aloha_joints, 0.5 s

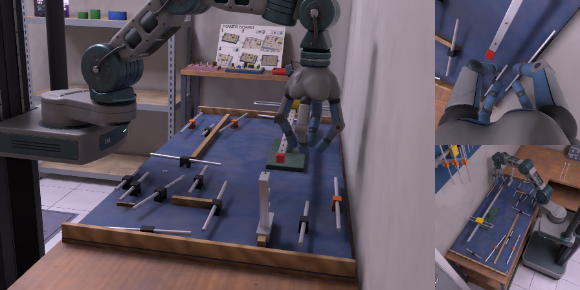R joints 20 -9 41 63 -1 77 1, 691 -153 158, 0 0 -100, 98 -21 0, 37, tips 0 -28 158, 28 0 158, 0 28 158, -28 0 158. Torso joints 583. Base. Camera 714 -1145 445, -20 93 -29, 97 22 3
[0.352, -0.151, 0.710, 1.091, -0.009, 1.344, 0.018, 0.23, 0.000, -0.028, 0.158, 0.028, 0.000, 0.158, 0.000, 0.028, 0.158, -0.028, 0.000, 0.158, 0.583, 0.000, 0.000, 0.000]

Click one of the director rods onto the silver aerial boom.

[0.386, -0.005, 0.969, 0.887, -0.018, 1.283, 0.318, 0.23, 0.000, -0.028, 0.158, 0.028, 0.000, 0.158, 0.000, 0.028, 0.158, -0.028, 0.000, 0.158, 0.583, 0.000, 0.000, 0.000]
